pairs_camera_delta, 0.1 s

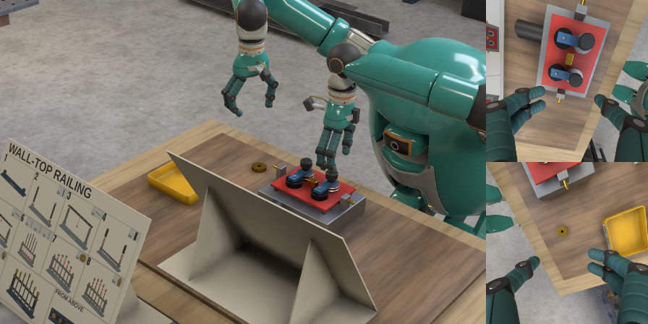R 18 -132 1937, 0 84 54, -87 26 -42, 71, tips 0 -50 146, 12 38 140, -12 38 140. L 204 -7 1765, -1 85 52, 51 -45 73, 73, tips 0 51 146, 12 -39 142, -12 -39 142. Base. Camera 1082, 1 -85 -52

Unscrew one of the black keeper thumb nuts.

R: position x=+3 y=+9 z=+1 rotation rx=-0.4 ry=+21.3 rz=+13.0 grip=-18 thumb thumb_x=+0 thumb_y=+9 thumb_z=-5 index index_x=+0 index_y=-11 index_z=-10 middle middle_x=+0 middle_y=-11 middle_z=-10 | L: position x=-6 y=+9 z=+24 rotation rx=-0.1 ry=+9.0 rz=+5.5 grip=-18 thumb thumb_x=+0 thumb_y=-9 thumb_z=-4 index index_x=+0 index_y=+11 index_z=-11 middle middle_x=+0 middle_y=+11 middle_z=-11
